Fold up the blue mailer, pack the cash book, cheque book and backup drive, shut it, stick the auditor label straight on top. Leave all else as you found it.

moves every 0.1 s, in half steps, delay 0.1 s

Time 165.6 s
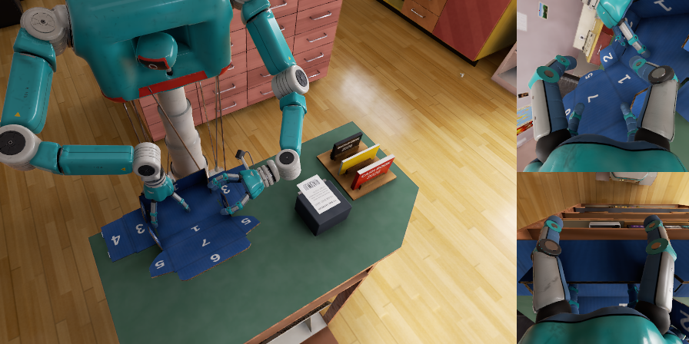C554 R429727385502600497596497473126t500428623i573500623m500573623r427500623e357658382 L472703377411520459468535588094t500554623i554500623m500446623r449500623e525680469

L474502536482502489500r496500500e517516536
L474508534482500491500r495500499
Rr505500501 L474512534484500491500r494500499
Rt500501500 L474518534489500491500r492500499
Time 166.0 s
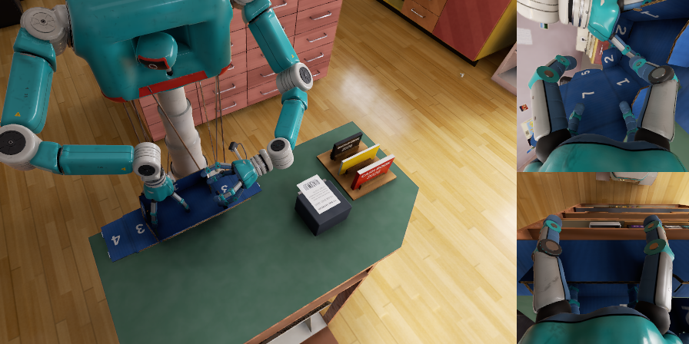C554 R429727385502600497596498473126t500427623i573500623m500573623r427500624e357658382 L467702384413521456471550582094t500554623i554500623m500446623r451500624e529683477

L474524534492500494500r490500499
L476526529492500494500r488500499
L483524523489502493500r486500498
L489524517487502492500r485500498
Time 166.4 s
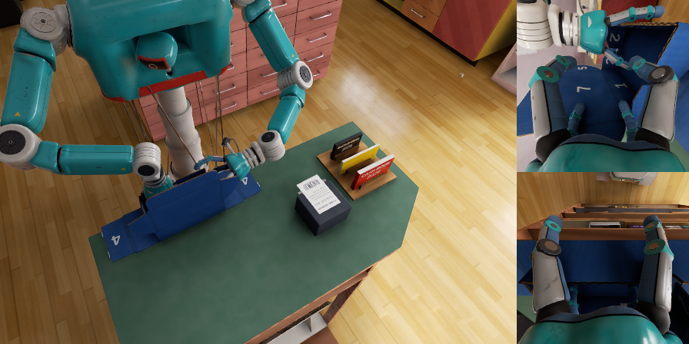C554 R429727385502600497596497473126t500427623i573500623m500573623r427500623e357658382 L462703390414522454475560576094t500554623i554500623m500446623r453500624e529686483

Ri499500500 L490526514485502493500r484500498
L490524508490500495500r484500497
L487522500r483500497
L487520494r484500497
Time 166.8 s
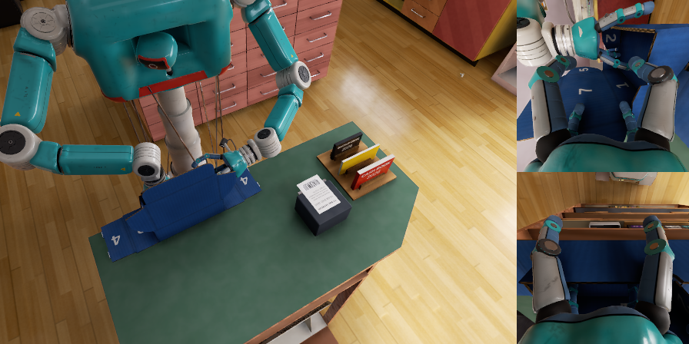C554 R429727385502600497596497473126t500427623i572500623m500573623r427500623e357658382 L460705392416522451480572567093t500552623i554500623m500446623r450500624e529689486

L487522494t500502500r485500497
L490522497r484500497
Lt500502500
L494522500
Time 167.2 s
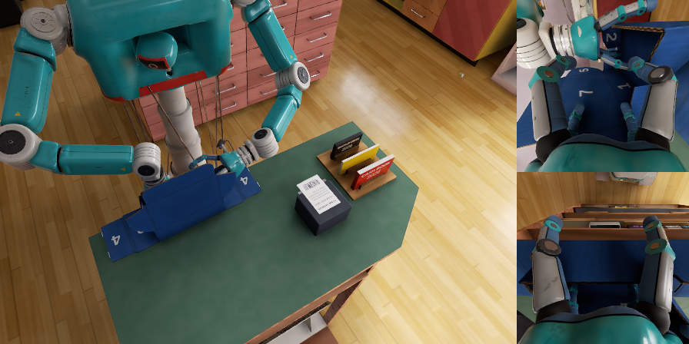C554 R429727385502600497596497473126t500427623i572500623m500573623r427500623e357658382 L459705391416522450480572566093t500553623i554500623m500446623r448500623e528689485

Lt500503499
Ri501500500
Rr505500503
hold
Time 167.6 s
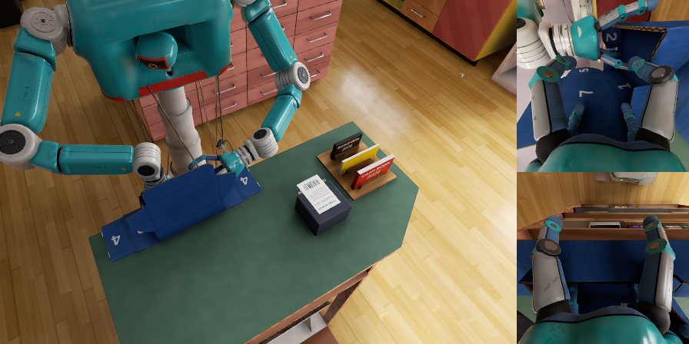C554 R429727385502600497596497473126t500427623i573500623m500573623r427500623e357658382 L459705391416523450480572566093t500553623i554500623m500446623r447500624e528688485

hold
R491490505i499500500 Lt500503500
R489468510
R495444504m500495502r503500500 Lt500503500r485500496
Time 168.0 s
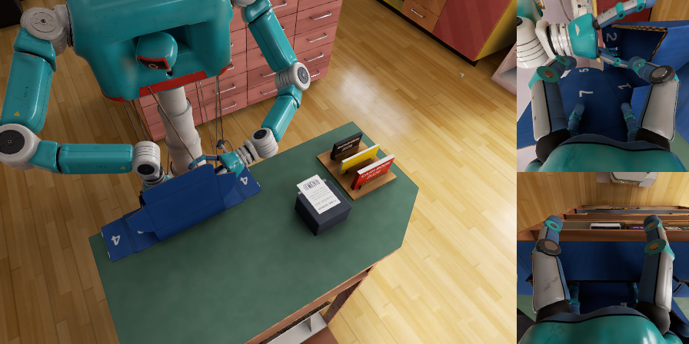C554 R428725386501600498596499473126t500427623i573500623m500568625r430500625e357657382 L459704391416522450480572566094t500553623i554500623m500446623r447500624e528688485

R499428498m500504499r498500498 Lt500503500
R503422497m500506498r496500498
R501428496m500506497
R501454496
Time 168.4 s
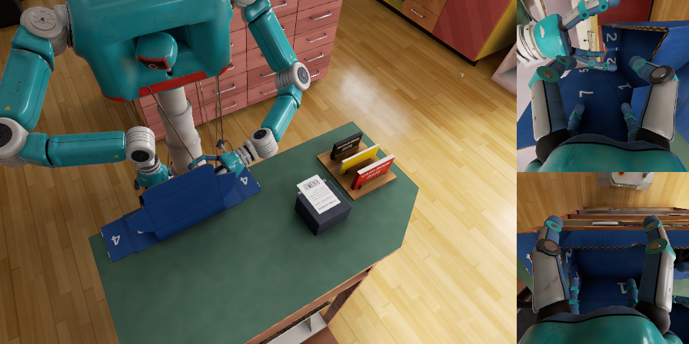C554 R428710386500600499596500473126t500428623i572500623m500570624r429500624e356650380 L459704391416523450480572566094t500554623i554500623m500446623r446500623e528688485

Rm500502499 Lr486500497
hold
hold
R500500500
R496498495t500505500i496500500m500495500r503500500
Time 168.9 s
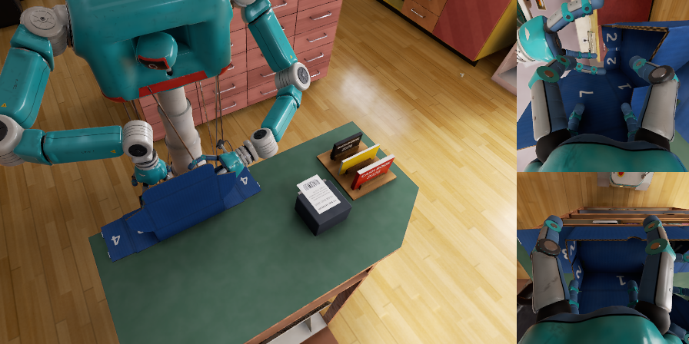C554 R428707386500600500596500473126t500427623i573500623m500573623r428500624e356648379 L458704391416522450480572566094t500554623i554500623m500446623r446500623e528688485

R479494476502500499500t500512500i488500500m500488500r511500500
R461488454501500497500t500512500i488500500m500488500r511500500
R451486443501498496500t500510500i489500500m500489500r510500499
R451488443503498497500t500506500i489500500m500489500r509500499
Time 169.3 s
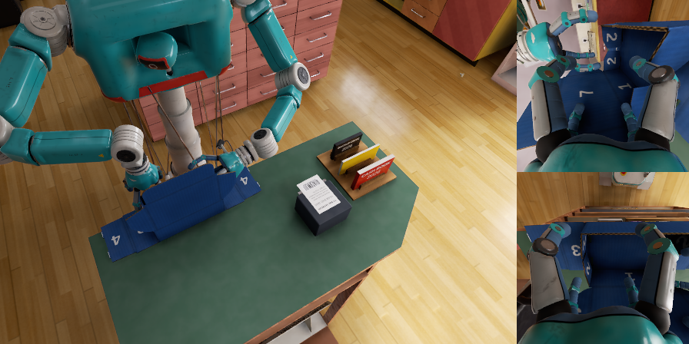C554 R422705380501600500596499473108t500440623i561500623m500561623r439500624e351646379 L458704391416522450480572566094t500554623i554500623m500446623r446500623e528688485

R449490444503500497500t500505500i489500500m500489500r510500500 Lr486500498
R449494446503500497500t500504500i496500500m500496500r504500500
R448508448502500495500t500505500i496500500m500496500r505500500
R451522451502500495500t500501500i496500500m500495500r504500500e460496512
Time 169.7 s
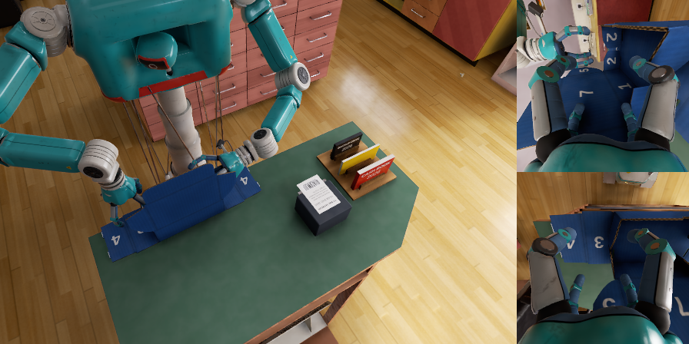C554 R411704368504600502596497474091t500446623i551500623m500551623r447500623e339643381 L459704391416523450480572566094t500554623i554500623m500446623r446500624e528688485

R467540465t500510500i478500497m500478497r521500498e479504507 Lr487500497
R483558481499500503500t500503500i499500500m500499500r502500500e501522504
R501566496496500508500t500507499i494500499m500494499r508500499 Lr488500497
R513562502493500511500t500499499i510500500m500510500r492500500
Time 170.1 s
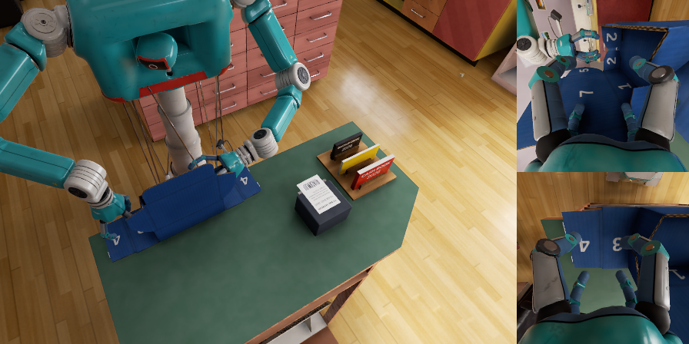C554 R405714362504600502596496474075t500453624i541500623m500541623r458500623e335644382 L459704391416523450480572566094t500554623i554500623m500446623r446500624e528689485

R526544508492500513500t500498500i507500500m500507500
R537526515491500516500 Lr488500497
R543510519490500514500
R546506524493498511500
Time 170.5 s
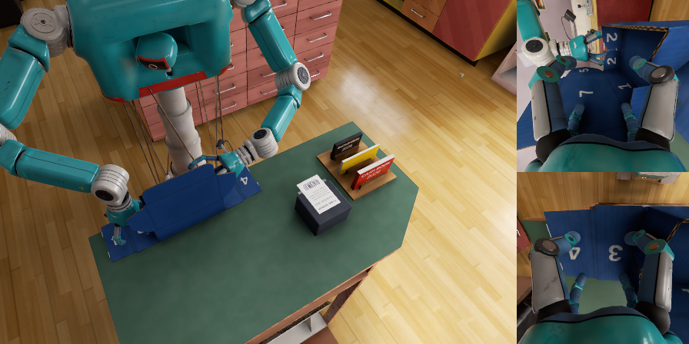C554 R410722364494600496596505473081t500451623i547500623m500546623r452500623e343650381 L459704391416523450480572566095t500554623i554500623m500446623r446500624e528688485

R544504523m500503500
R520500510498502505500i502500500 Lr498500499
R493496505 Lt500499500r507500501
R479496501 Lt500495500i495500500m500505500r509500502
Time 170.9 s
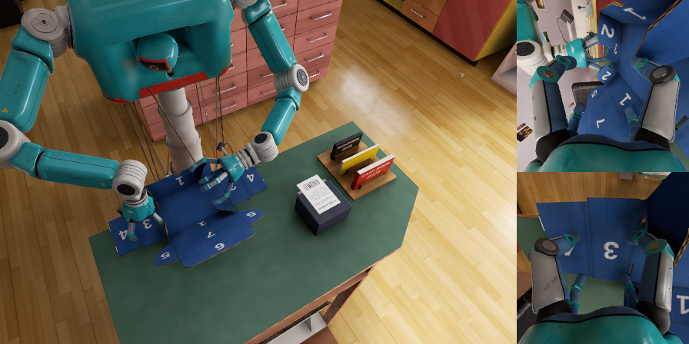C554 R416723367490599494596508473084t500451623i549500623m500549623r452500623e352652380 L458708391416522451479570568096t500556623i554500623m500446623r437500621e527690485

R483496500 Lt500491500i489500500m500511500r513500503
Lt500489500i485500500m500515500r516500502
Lt500493500i491500500m500509500r512500501
Lt500499500i499500500m500501500r506500500
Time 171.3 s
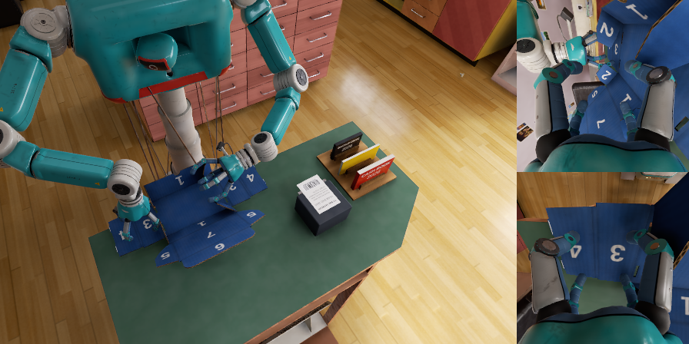C554 R413723366490599494596508473084t500451623i549500623m500549623r452500623e349651381 L458708391415522451479570568075t500545623i542500623m500458623r452500624e526690485

Lt500504500i505500500m500495500r500500499
Lt500505500i507500500m500493500r497500499
Lt500505500i506500500m500494500r495500500
Lt500504500i505500500m500495500r495500500
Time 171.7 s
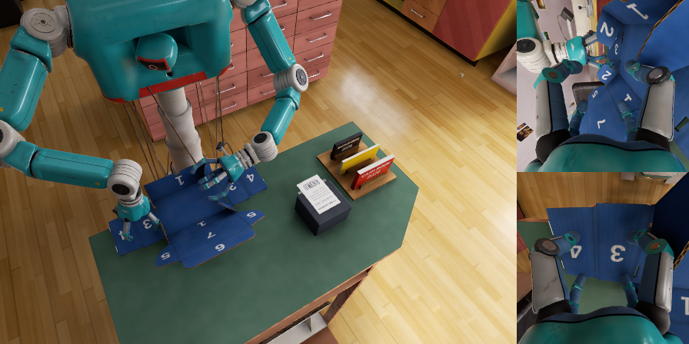C554 R413723366490599494596508473084t500451623i549500623m500549623r452500623e349651381 L458708391415522451479570568081t500548623i546500623m500454623r455500623e526690485

Li504500500m500496500r495500500
Lt500502500i503500500
Lt500502500m500498500r497500500
Lt500502500i502500500m500498500
